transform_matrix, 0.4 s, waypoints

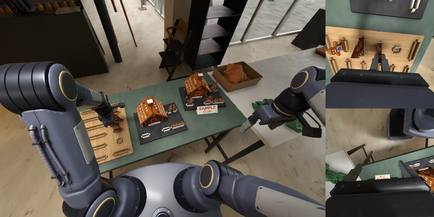R 215 -394 1119, 0 0 -100, 0 100 0, 110. L 427 235 899, 0 0 -100, -98 -21 0, 8. Base. Camera 45 -9 1537, 59 -7 -81, -12 -99 0
right matrix: -1.000 0.000 -0.003 0.215 0.000 1.000 0.001 -0.394 0.003 0.001 -1.000 1.119; gripper: 0.110
left matrix: 0.208 -0.978 0.005 0.427 -0.978 -0.208 0.001 0.235 0.000 -0.005 -1.000 0.899; gripper: 0.008
base: 0.000 0.000 0.000

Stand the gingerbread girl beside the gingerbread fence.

right matrix: -1.000 0.000 -0.002 0.215 0.000 1.000 0.002 -0.394 0.002 0.002 -1.000 1.119
left matrix: 0.207 -0.978 0.003 0.423 -0.978 -0.207 0.002 0.199 -0.001 -0.004 -1.000 0.970; gripper: 0.000
